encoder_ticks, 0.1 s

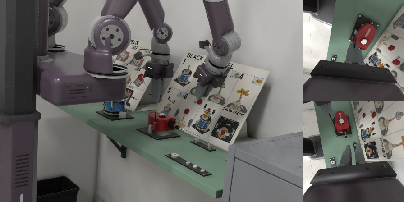R joints 26 21 26 111 59 45 12, 406 -210 190, 21 57 -79, 97 -6 22, 16. L joints -40 24 31 96 -1 29 -38, 352 -52 139, 0 1 -100, 98 20 0, 2. Torso joints 710. Base. Camera -615 -1272 511, 59 77 -24, 80 -59 8
2347,2284,2343,3308,2722,2556,2182,16,1595,2318,2401,3138,2041,2384,1615,2,710,0,0,2048

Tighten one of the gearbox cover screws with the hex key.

2347,2284,2343,3308,2722,2556,2183,16,1598,2326,2399,3131,2043,2389,1293,0,710,0,0,2048
